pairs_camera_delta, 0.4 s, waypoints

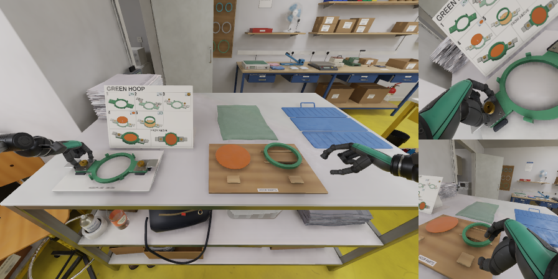R 412 81 504, -58 49 65, 0 -80 60, 44, tips 15 17 124, 24 76 125, 6 76 125, -10 41 66, -21 39 60. L -516 95 608, 0 78 63, -8 63 -78, 6, tips -2 -32 124, 31 -62 124, 7 -44 70, -10 -42 62, -21 -41 56. Base. Head 0 38. Camera 497, 0 -78 -62

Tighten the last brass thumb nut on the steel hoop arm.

R: position x=+0 y=+0 z=+0 thumb thumb_x=-1 thumb_y=+0 thumb_z=+0 index index_x=+0 index_y=+1 index_z=+0 middle middle_x=+0 middle_y=+0 middle_z=+0 ring ring_x=+0 ring_y=+0 ring_z=-1 little little_x=+0 little_y=+0 little_z=-1 | L: position x=+0 y=+0 z=+0 grip=+10 thumb thumb_x=+18 thumb_y=+5 thumb_z=+0 index index_x=-16 index_y=-5 index_z=+0 middle middle_x=+0 middle_y=+0 middle_z=+0 ring ring_x=+0 ring_y=+0 ring_z=-1 little little_x=+0 little_y=+0 little_z=+0 | base forward=+0 left=+0 turn_left=+0.0
